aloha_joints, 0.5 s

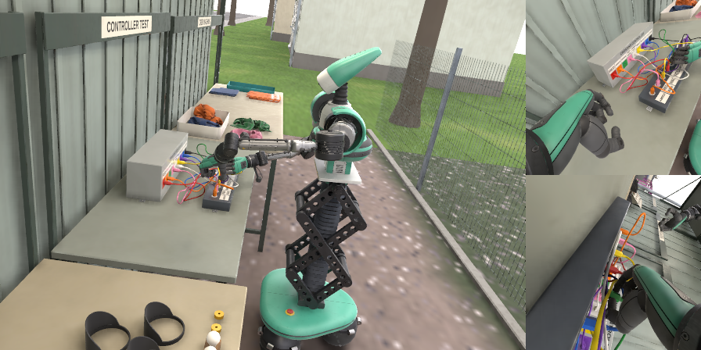R joints 13 30 -45 106 -24 -18 -24, 522 -29 902, 96 -8 -28, 11 99 9, 2, tips 19 34 106, 18 57 107, 7 46 62, -10 43 56, -23 42 51. L joints 118 78 -122 81 132 -60 -35, 488 407 1037, -16 -27 -95, -86 51 0, 12, tips 18 -28 107, 18 -66 108, 6 -44 74, -10 -40 66, -21 -39 60. Torso joints 314. Base. Camera 332 1860 1646, -1 -93 -36, -99 -4 13
[2.063, 1.365, -2.136, 1.419, 2.303, -1.053, -0.612, 0.13, 0.018, -0.028, 0.107, 0.018, -0.066, 0.108, 0.006, -0.044, 0.074, -0.010, -0.040, 0.066, -0.021, -0.039, 0.060, 0.230, 0.518, -0.784, 1.858, -0.412, -0.319, -0.412, 0.02, 0.019, 0.034, 0.106, 0.018, 0.057, 0.107, 0.007, 0.046, 0.062, -0.010, 0.043, 0.056, -0.023, 0.042, 0.051, 0.314, 0.000, 0.000, 0.000]

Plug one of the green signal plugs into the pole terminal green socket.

[2.063, 1.364, -2.136, 1.419, 2.304, -1.053, -0.612, 0.13, 0.018, -0.027, 0.107, 0.018, -0.066, 0.108, 0.006, -0.044, 0.074, -0.010, -0.040, 0.066, -0.021, -0.039, 0.060, 0.203, 0.493, -0.763, 1.830, -0.451, -0.284, -0.411, 0.00, 0.022, 0.059, 0.089, 0.024, 0.033, 0.090, 0.007, 0.046, 0.061, -0.010, 0.043, 0.056, -0.022, 0.042, 0.050, 0.314, 0.000, 0.000, 0.001]
